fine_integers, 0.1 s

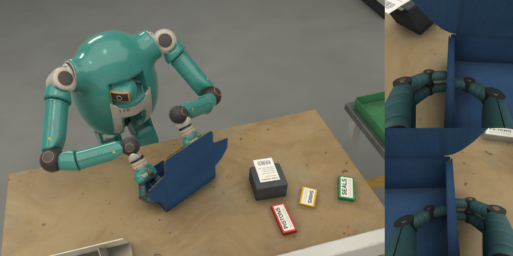R 566 -131 874, 66 5 -75, 10 -99 2, 4, tips 0 -10 129, 12 12 130, -12 11 130. L 542 106 892, 65 9 -75, 10 -99 -3, 4, tips 0 12 129, 12 -10 129, -12 -10 129. Base. Camera 1487 -505 2180, -62 37 -69, 55 83 -5
56641,-13146,87387,-29153,-1660,-11138,430,0,-954,12851,1151,1224,13013,-1152,1147,13000,54159,10631,89181,-28776,-1209,-10825,417,0,1150,12888,1152,-981,12869,-1151,-972,12870,0,0,0

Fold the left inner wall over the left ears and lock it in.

56665,-13314,86363,-29191,-1623,-11359,0,0,175,12117,1152,190,12514,-1151,134,12446,54309,10632,88081,-28803,-1212,-10832,1,0,150,12288,1151,-231,12519,-1152,-322,12519,-2,-1,0
